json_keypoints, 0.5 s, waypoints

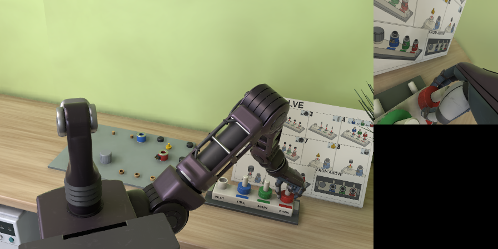R 218 -614 62, -2 -1 -100, -23 -97 1, 33, tips 13 16 105, 20 61 105, 5 61 105, -9 36 47, -18 35 43. Base. Camera -581 62 877, 79 -33 -51, -36 -93 5
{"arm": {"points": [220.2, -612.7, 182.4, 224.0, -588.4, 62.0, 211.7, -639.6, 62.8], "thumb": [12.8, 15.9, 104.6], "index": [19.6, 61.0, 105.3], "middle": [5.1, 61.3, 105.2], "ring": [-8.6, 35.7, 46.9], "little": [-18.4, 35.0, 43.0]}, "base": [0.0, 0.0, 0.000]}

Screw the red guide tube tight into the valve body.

{"arm": {"points": [221.2, -613.9, 182.9, 229.5, -598.4, 62.7, 207.8, -629.4, 63.2], "thumb": [16.0, 39.6, 98.6], "index": [18.9, 49.7, 102.2], "middle": [4.8, 50.2, 102.0], "ring": [-8.7, 35.9, 46.6], "little": [-18.1, 35.0, 43.0]}, "base": [0.0, -0.1, 0.000]}
